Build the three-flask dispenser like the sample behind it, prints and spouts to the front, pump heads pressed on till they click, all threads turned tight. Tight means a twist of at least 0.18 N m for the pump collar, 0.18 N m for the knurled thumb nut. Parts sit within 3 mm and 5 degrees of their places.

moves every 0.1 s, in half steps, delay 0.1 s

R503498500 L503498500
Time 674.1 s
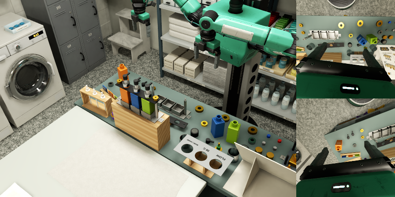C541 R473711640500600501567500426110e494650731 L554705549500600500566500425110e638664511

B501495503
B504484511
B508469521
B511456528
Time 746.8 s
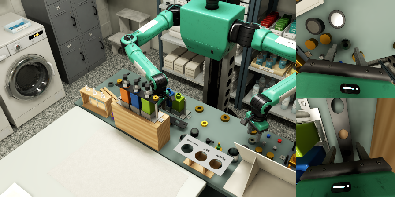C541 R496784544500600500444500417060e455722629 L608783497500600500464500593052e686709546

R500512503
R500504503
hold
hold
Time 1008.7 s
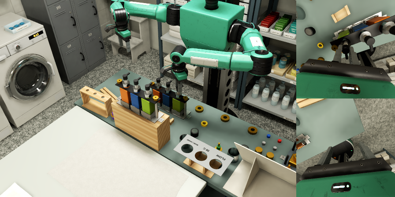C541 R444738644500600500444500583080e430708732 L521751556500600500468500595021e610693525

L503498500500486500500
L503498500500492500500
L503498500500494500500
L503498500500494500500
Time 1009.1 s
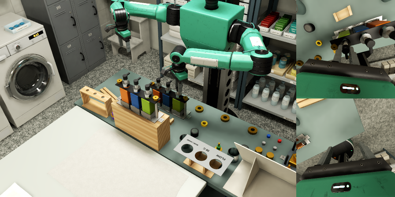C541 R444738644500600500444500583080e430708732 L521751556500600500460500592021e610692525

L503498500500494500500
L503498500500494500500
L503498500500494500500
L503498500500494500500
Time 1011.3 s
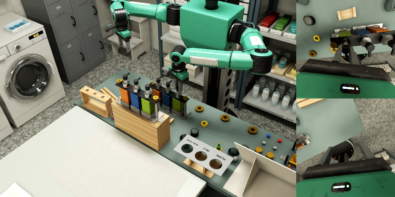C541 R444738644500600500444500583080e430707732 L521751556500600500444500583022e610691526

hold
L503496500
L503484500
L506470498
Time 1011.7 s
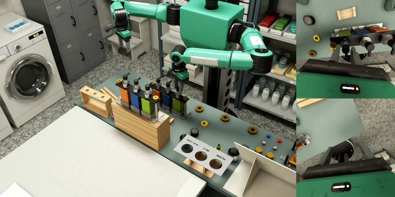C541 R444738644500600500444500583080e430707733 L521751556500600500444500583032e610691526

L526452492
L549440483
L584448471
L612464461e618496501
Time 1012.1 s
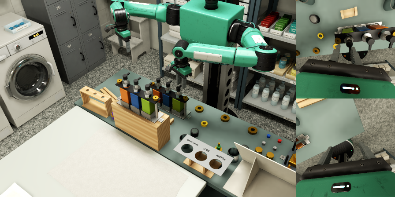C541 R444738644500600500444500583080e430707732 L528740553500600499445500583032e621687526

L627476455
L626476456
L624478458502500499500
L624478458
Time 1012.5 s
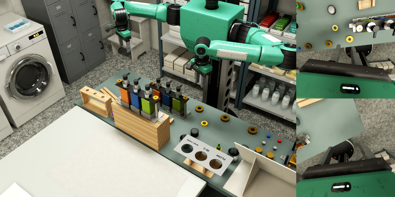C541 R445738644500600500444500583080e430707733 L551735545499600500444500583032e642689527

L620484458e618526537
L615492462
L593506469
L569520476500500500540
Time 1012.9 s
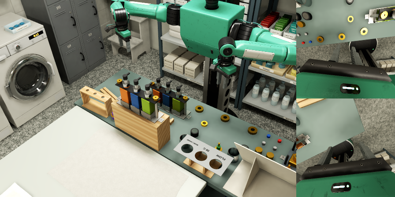C541 R445738644500600500444500583080e430707732 L576732536499600500444499583032e668695535

L541524486500500500540
L520520494499500498540
L507510500
hold
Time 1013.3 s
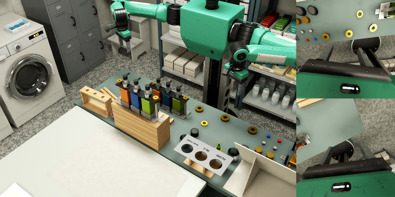C541 R445738644500600500444500583080e430707732 L586737532499600500444499583080e678700540

hold
hold
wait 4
L500498503
hold
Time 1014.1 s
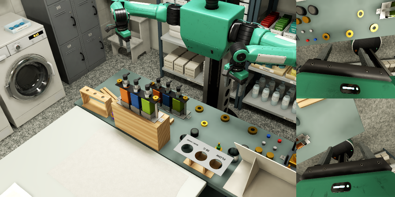C541 R445738644500600500444500583080e430707732 L586737533500600500444500583080e678701540

hold
hold
hold
hold
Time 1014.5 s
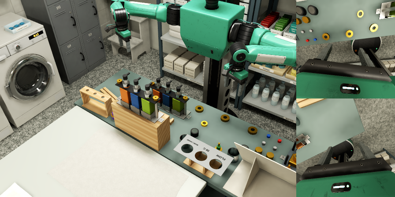C541 R445738644500600500444500583080e430707732 L586737533500600500444500583080e677700540

hold
hold
hold
hold
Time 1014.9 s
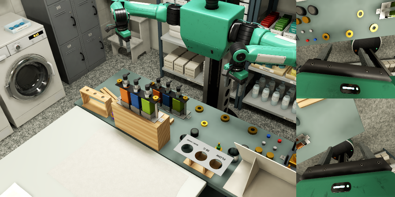C541 R445738644500600500444500583080e430707732 L586737533500600500444500583080e677700540

done
